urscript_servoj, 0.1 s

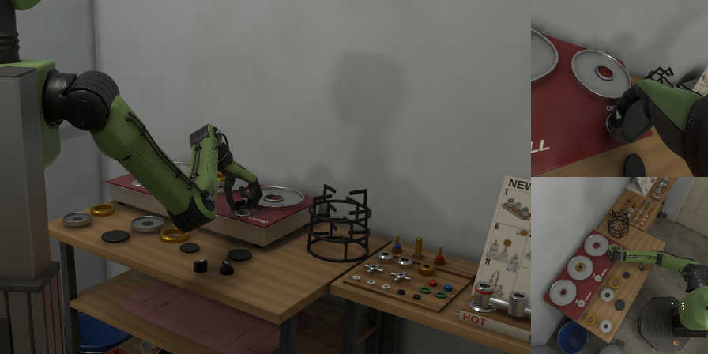R joints 15 34 101 -100 63, 495 -437 902, 0 0 -100, 38 -93 0, 31, tips 15 23 124, 24 68 125, 6 70 125, -10 41 63. Torso joints 726. Base. Camera -1319 -641 1559, 95 7 -30, 8 -100 2
servoj([0.2675, 0.5893, 1.7548, -1.7475, 1.1034])
rq_move(173)
set_thumb([0.015, 0.023, 0.124])
set_index([0.024, 0.068, 0.125])
set_middle([0.006, 0.070, 0.125])
set_ring([-0.010, 0.041, 0.063])
set_torso([0.726])
set_base([0.000, 0.000, 0.0000])

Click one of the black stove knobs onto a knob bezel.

servoj([0.2670, 0.5905, 1.7542, -1.7489, 1.1072])
rq_move(213)
set_thumb([0.016, 0.027, 0.124])
set_index([0.024, 0.067, 0.125])
set_middle([0.006, 0.069, 0.124])
set_ring([-0.010, 0.041, 0.061])
set_base([0.000, 0.000, 0.0007])
